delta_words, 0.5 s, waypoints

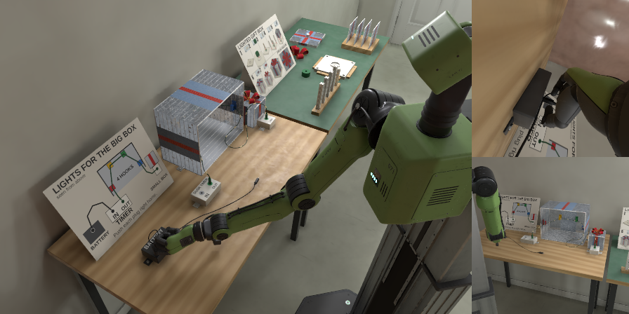R -267 1079 758, -84 26 48, -50 -3 -86, 14, tips 17 26 107, 17 68 108, 6 43 74, -10 40 66. Base. Camera 1133, 0 68 73, 100 1 0

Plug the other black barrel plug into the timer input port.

R right 68 up 54 near 40 tipnear 1 ccw 2 tipleft 4 close 1t500500500i500499500m500500500r500501499 B500500500
